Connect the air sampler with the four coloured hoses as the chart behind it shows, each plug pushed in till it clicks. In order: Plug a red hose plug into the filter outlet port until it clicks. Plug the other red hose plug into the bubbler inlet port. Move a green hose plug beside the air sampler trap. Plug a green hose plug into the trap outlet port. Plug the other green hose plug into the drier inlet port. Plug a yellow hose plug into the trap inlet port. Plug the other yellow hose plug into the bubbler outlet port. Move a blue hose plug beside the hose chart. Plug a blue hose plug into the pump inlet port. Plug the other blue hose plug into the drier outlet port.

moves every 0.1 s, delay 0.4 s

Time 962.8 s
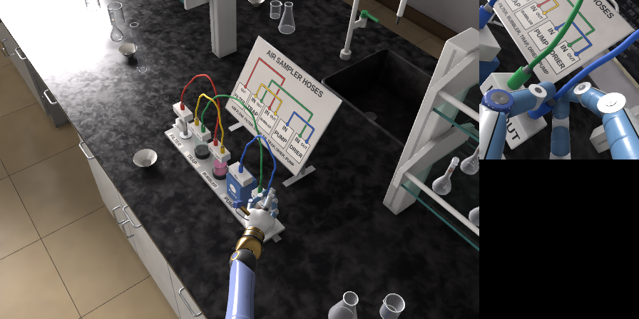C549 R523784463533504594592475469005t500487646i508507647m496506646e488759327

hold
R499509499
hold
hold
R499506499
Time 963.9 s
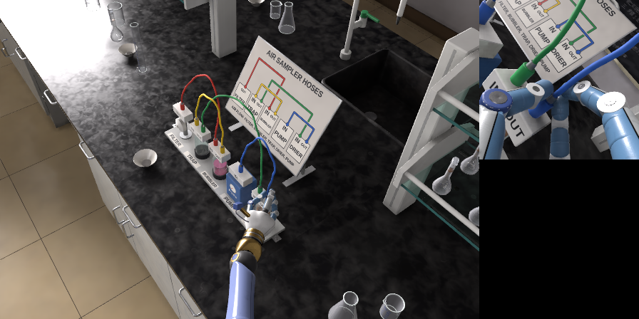C549 R523786463533504594592475469007t500485647i509506648m494505646e488761327

R500499499t500511496m503498499
Rt500511495m503497498
Rt500491499m503495497
Rt500489496m502494495
Rt500489496m501494495
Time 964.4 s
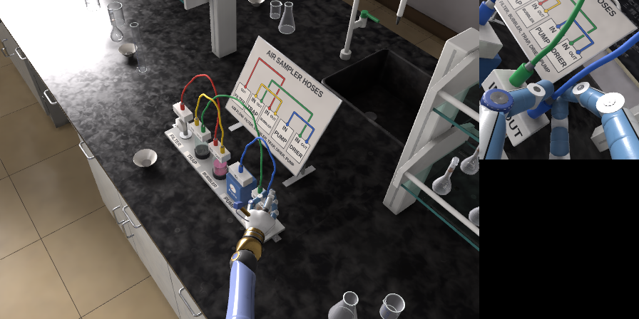C549 R523785462533505594592475469006t500486647i507506647m493505648e488759327

Rt500486497m500499499
Rt500484502m499502501
Rt500489503m498503504
Rt500495503m498504504
Rm500501502
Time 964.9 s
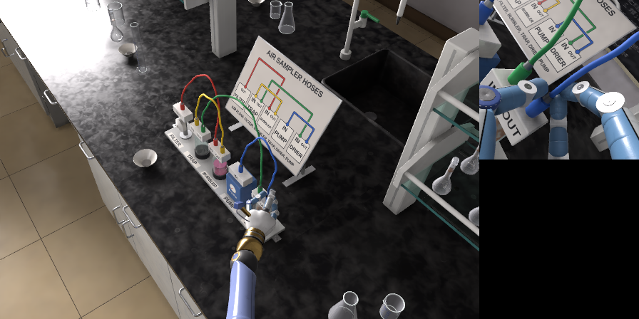C549 R523785462533505594592475469009t500477644i508505647m494502645e488759327

Rt500501501m501499499
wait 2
R500499495
R500497488
R496494477499501500500
R490490467497503501500
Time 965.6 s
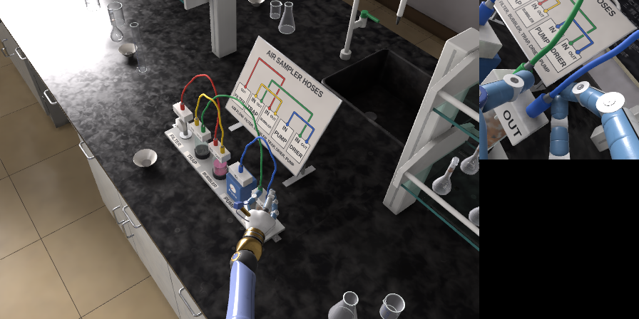C549 R523785462533505594592475469020t500464647i508505647m493505647e488759327

R485485459492508503500
R483481454486513505500
R483478452481517506500
R484476453478520506500
R485474456479520505500
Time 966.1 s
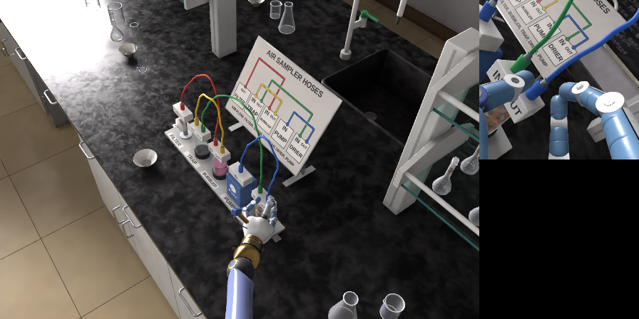C549 R522783455534506594592475468019t500464647i508504647m493504647e487751318

R486472459481518505500
R488476468486513504500
R491482478492508503500
R497491488496505502500
R499497496
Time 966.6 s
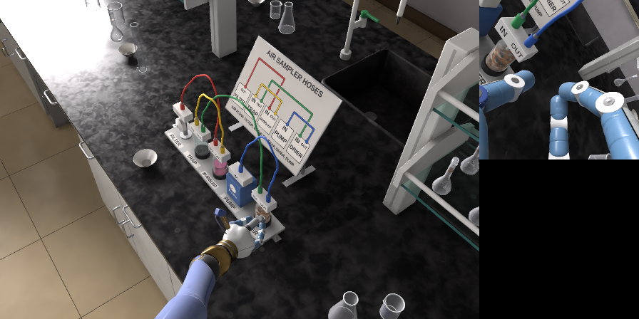C549 R512772428558538572582470450019t500464647i508504647m493504647e459698320

hold
R500499500
Rt500491500i508505500m491505500
Rt500469500i509505499
Rt500472500i513508502m487507502
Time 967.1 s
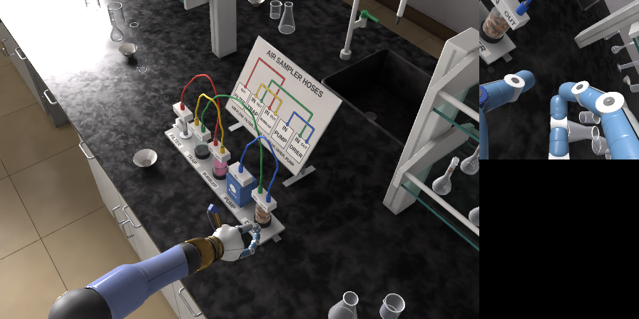C549 R508765417565550558576467444019t500464647i508504647m493504647e434683326

Rt500479499i521512506m479512506
Rt500486499i521512505m479513505
Rt500490499i522513503m479513503
Ri519511500m482510500
Rt500497500i518511499m483509498
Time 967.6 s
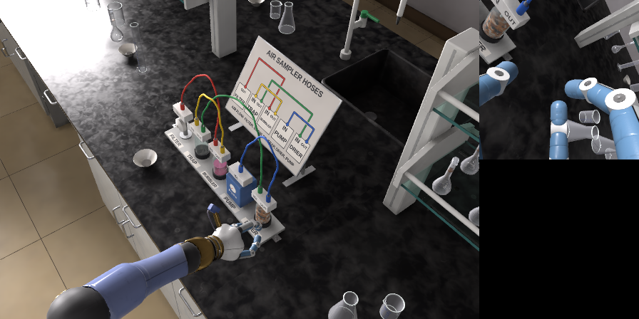C549 R508765417565550558576467444047t500440648i515509646m484509647e434683326

Ri517510497m484509497
Ri516509496m485509496
Ri513507496m486509496
hold
Rt500501500m494503498
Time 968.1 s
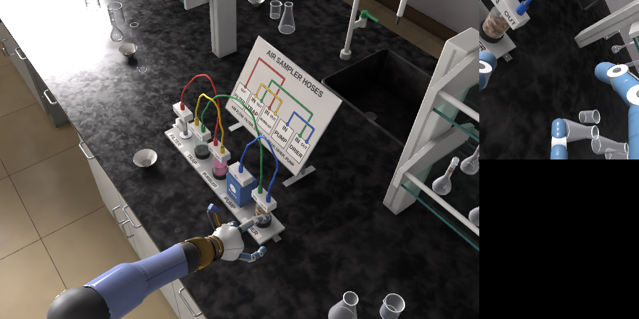C549 R508765417565550558576467444102t500426646i545526652m456525652e434683326

Rt500502500
hold
hold
hold
hold
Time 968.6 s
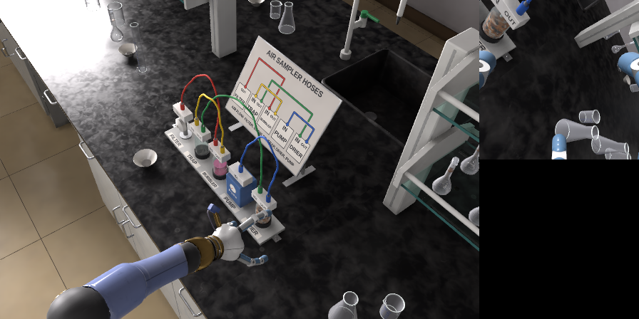C549 R508765417565550558576467444128t500426647i562535647m439536648e434683326

hold
hold
hold
hold
hold
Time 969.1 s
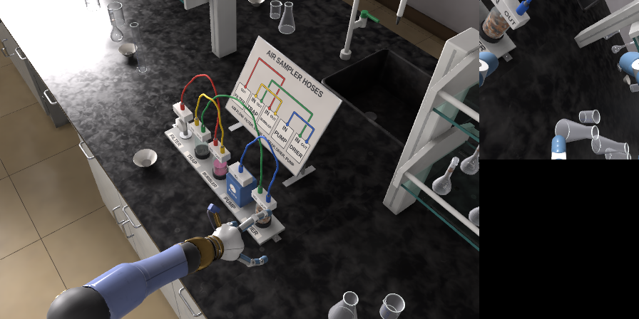C549 R508765417565550558576467444129t500428647i562536647m437536647e434683326

hold
